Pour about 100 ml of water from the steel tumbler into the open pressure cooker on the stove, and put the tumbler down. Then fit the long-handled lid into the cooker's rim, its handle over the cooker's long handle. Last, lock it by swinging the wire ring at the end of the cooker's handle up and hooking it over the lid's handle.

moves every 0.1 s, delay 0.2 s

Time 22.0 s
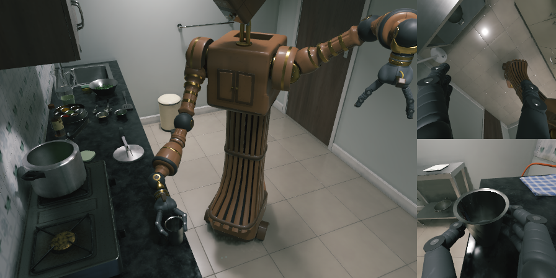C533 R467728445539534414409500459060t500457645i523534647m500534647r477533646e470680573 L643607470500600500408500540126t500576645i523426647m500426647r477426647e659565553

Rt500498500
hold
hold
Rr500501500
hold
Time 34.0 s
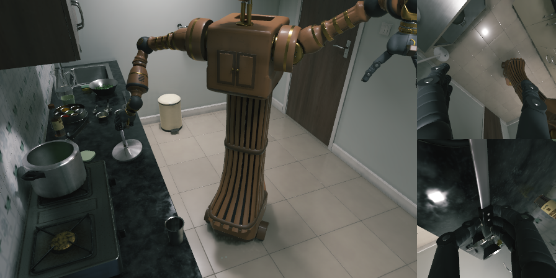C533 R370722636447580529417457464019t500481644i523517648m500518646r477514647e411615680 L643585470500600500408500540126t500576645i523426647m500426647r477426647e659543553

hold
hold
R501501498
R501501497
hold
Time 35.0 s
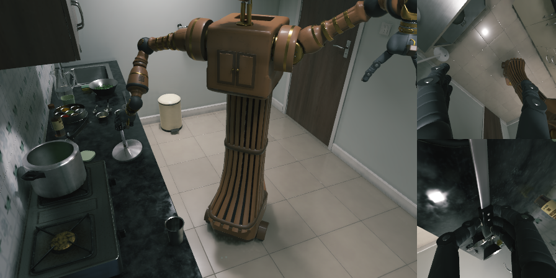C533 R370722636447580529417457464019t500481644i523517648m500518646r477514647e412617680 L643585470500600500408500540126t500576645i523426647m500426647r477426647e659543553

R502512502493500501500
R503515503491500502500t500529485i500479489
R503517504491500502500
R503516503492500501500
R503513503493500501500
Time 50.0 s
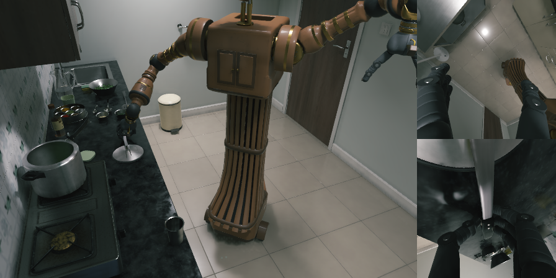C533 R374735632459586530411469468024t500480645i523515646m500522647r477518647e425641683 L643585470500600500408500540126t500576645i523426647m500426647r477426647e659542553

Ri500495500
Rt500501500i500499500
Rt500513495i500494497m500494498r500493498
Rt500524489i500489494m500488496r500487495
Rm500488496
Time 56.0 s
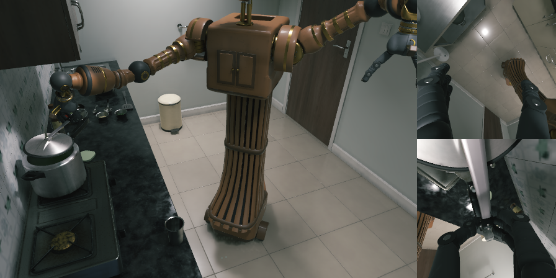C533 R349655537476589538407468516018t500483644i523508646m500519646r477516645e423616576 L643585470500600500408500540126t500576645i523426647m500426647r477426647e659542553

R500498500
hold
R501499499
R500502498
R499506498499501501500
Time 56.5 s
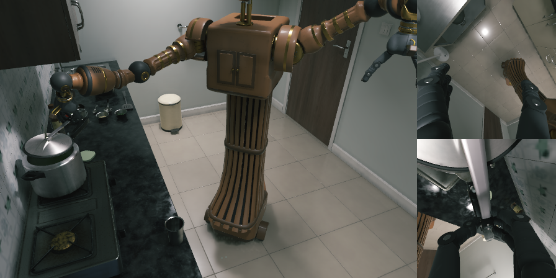C533 R349655537475589538407467516018t500483644i523508646m500519646r477516645e423616576 L643585470500600500408500540126t500576645i523426647m500426647r477426647e659542553

R499509497500501502500
R499510496499501502500m500484493r500488497
R499509497
R501506498
R503502499
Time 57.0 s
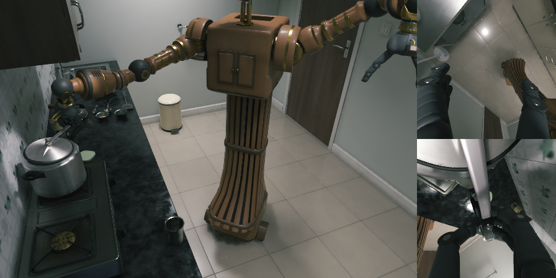C533 R349660536474588540408466517018t500483644i523508646m500519645r477516645e424614574 L643585470500600500408500540126t500576645i523426647m500426647r477426647e659542553

R504500499
R502500499
R501502499
R499503500
R499503500
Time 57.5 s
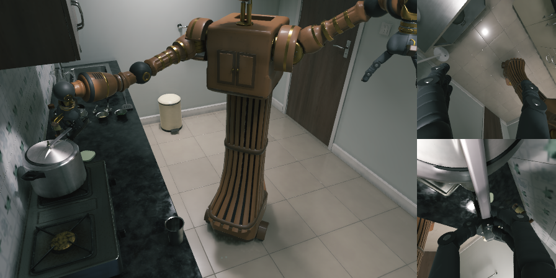C533 R350663536474588539408466517018t500483644i523508646m500519645r477516645e424616575 L643585470500600500408500540126t500576645i523426647m500426647r477426647e659542553

R499501500
R499502500
hold
hold
R500499500
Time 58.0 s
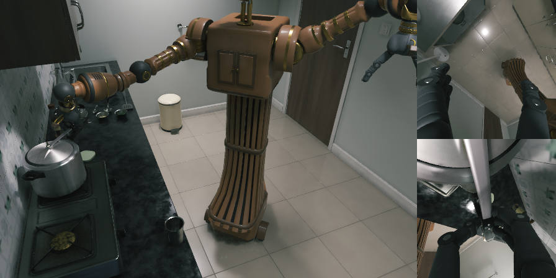C533 R350664536475588539408466517018t500484643i523509646m500520646r477517645e424615574 L643585470500600500408500540126t500576645i523426647m500426647r477426647e659542553

hold
hold
hold
R501498500
hold
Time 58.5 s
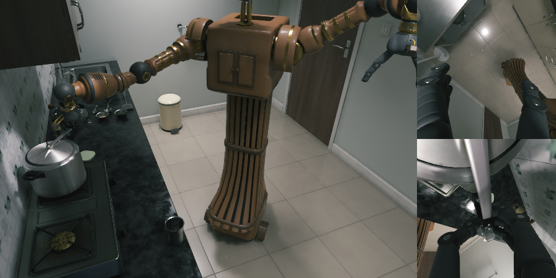C533 R350664536475588539408466517018t500484643i523509646m500520646r477517645e424616575 L643585470500600500408500540126t500576645i523426647m500426647r477426647e659542553

hold
hold
hold
R501498500
hold
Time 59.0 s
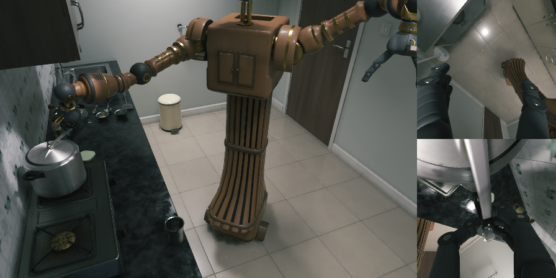C533 R350664536475588539408466517018t500484643i523509646m500520646r477517645e424617575 L643585470500600500408500540126t500576645i523426647m500426647r477426647e659542553

hold
hold
R499499500500500500500t500519491i500489495m500488496r500491498
Rt500505498i500497499m500497499r500498500
R500499500t500499500i500501500m500501500r500501500
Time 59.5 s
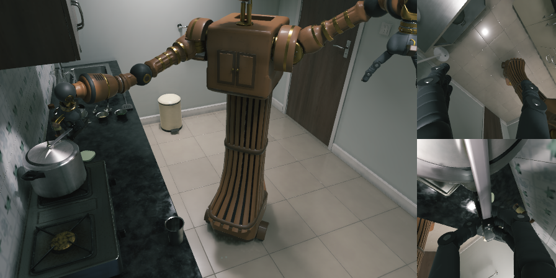C533 R350664536475588540408466517018t500484643i523509646m500520646r477517645e424619575 L643585470500600500408500540126t500576645i523426647m500426647r477426647e659542553

Rt500498500i500502500m500502500r500503500
Rt500497500i500502499m500503500r500504500
Rt500495500i500506499m500505500r500506500
Rt500484501i500516499m500514501r500515501
Rt500480501i500527499m500516501r500516501
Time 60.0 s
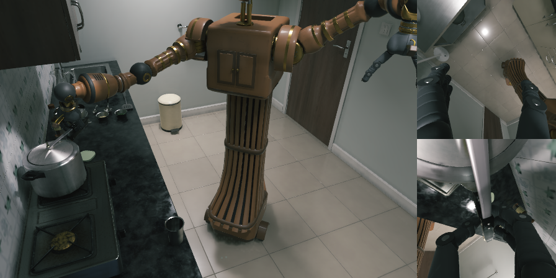C533 R350664536475588540408466517025t500480644i523513647m500523646r477520645e424617575 L643585470500600500408500540126t500576645i523426647m500426647r477426647e659542553

Rt500485501i500521500m500511500
Ri500512500m500504500
Ri500503500
hold
hold
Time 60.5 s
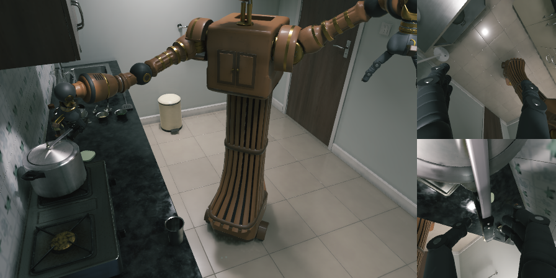C533 R350664536475588539408466517057t500463645i523537646m500537647r477536646e424618575 L643585470500600500408500540126t500576645i523426647m500426647r477426647e659542553

hold
hold
hold
R499500500
R498500499
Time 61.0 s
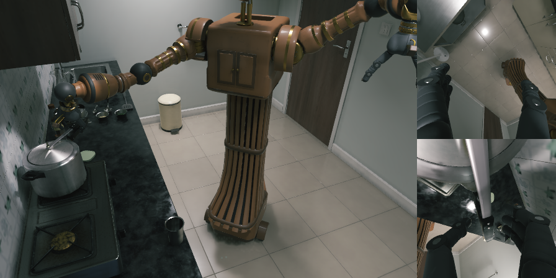C533 R350664536475588539408466517057t500462645i523537646m500537647r477537646e424618575 L643585470500600500408500540126t500576645i523426647m500426647r477426647e659542553

R497499499
hold
R499499500500500501500
R500500500
hold
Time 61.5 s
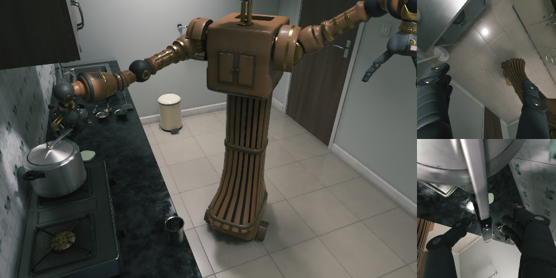C533 R349664536474588539408466518057t500462645i523537646m500537647r477537646e424614574 L643585470500600500408500540126t500576645i523426647m500426647r477426647e659542553

R500499501
R499498502498499498500
R497497504496497497500
R495495507492495495500
R494495509491495494500
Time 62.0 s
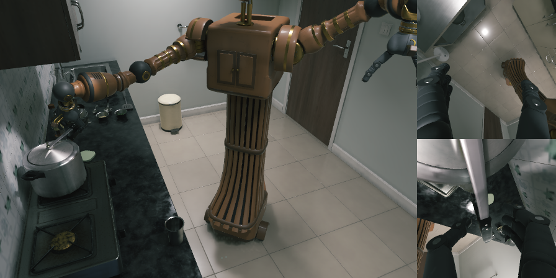C533 R349663536475589537407467517057t500462645i523537646m500537647r477537646e424616575 L643585470500600500408500540126t500576645i523426647m500426647r477426647e659542553

R494496507493496495500
R495498504495498497500
R496498502497499498500
R497499500
R498499501
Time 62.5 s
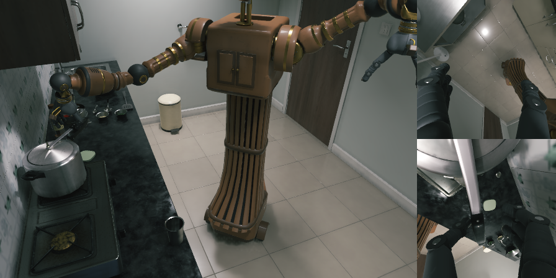C533 R346662538480595524404476514057t500462645i523537646m500537647r477537646e419621582 L643585470500600500408500540126t500576645i523426647m500426647r477426647e659542553

hold
R499500501
R499500500
hold
hold
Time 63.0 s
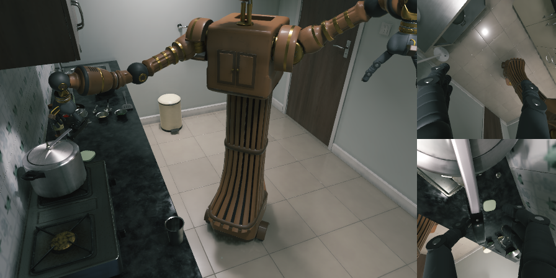C533 R345662539481595524404477514058t500461645i523537646m500537647r477537646e419620582 L643585470500600500408500540126t500576645i523426647m500426647r477426647e659542553

R501497499498500501500
R501493498497499503500
R501488496496498505500
R501484493495497507500
R499484485493497509500
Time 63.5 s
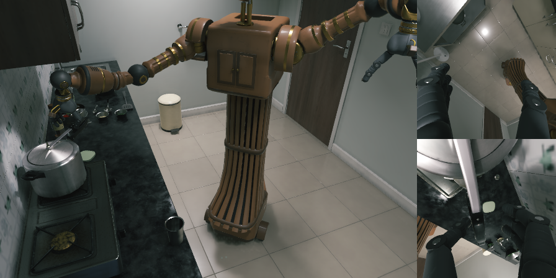C533 R345660538478595521404474513058t500461645i523537646m500537647r477537646e419622583 L643585470500600500408500540126t500576645i523426647m500426647r477426647e659542553

R495487476493497510500
R490490470493497509500
R488493467494497508500
R487495467494498508500
R488498468494498508500
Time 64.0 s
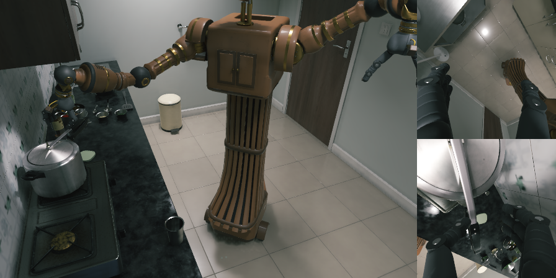C533 R342653526461592507409461512058t500461645i523537646m500537647r477537646e421625582 L643585470500600500408500540126t500576645i523426647m500426647r477426647e659542553

R492504477496498506500
R496509486498499503500
R498512493
R500511497
R501513500
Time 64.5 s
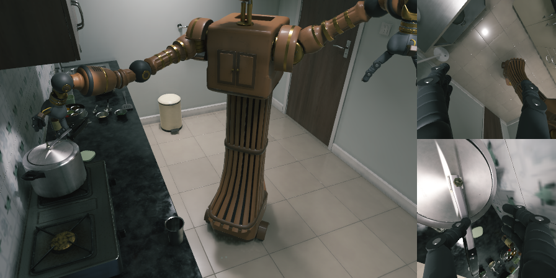C533 R338654513453588500413453513057t500462645i523537646m500537647r477537646e424615574 L643585470500600500408500540126t500576645i523426647m500426647r477426647e659542553

R500516500t500497501
R499517500t500494501
R497517500501500500500t500492502
Rt500489502
R496516500t500487503
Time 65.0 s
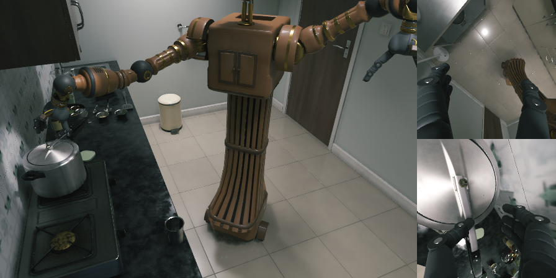C533 R339656512453588499413453513050t500469643i523537646m500537647r477537646e424616574 L645585471500600500408500540126t500576645i523426647m500426647r477426647e659542553

Rt500486503
Rt500484503
R496515500t500483503
R496511500t500481503
R497506501t500480503
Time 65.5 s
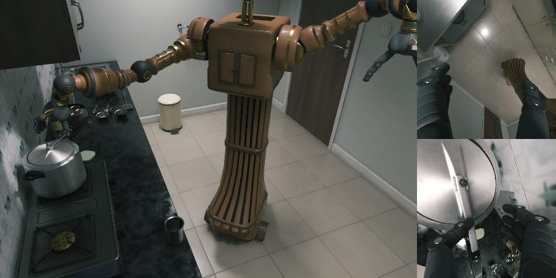C533 R339656512453588498412454513051t500468643i523537646m500537647r477537646e424616575 L645585471500600500408500540126t500576645i523426647m500426647r477426647e659542553

R499497505t500480502
R502489511t500481501
R507490519501500501500
R511494526500500502500t500502499
R514499529500500502500t500511499
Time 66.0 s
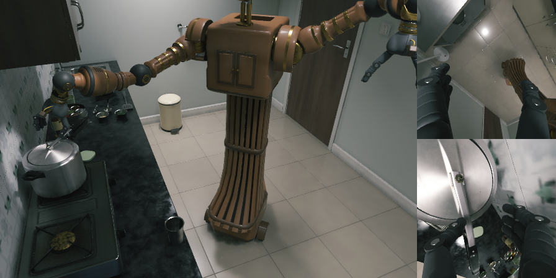C533 R339653515453588499412453513068t500450646i523537646m500537647r477537646e423619576 L643585470500600500408500540126t500576645i523426647m500426647r477426647e659543553

R515502533501500502500t500512499
R517507539501500502500t500509499
R517512545501501502500
R515517548
R512520548501500501500
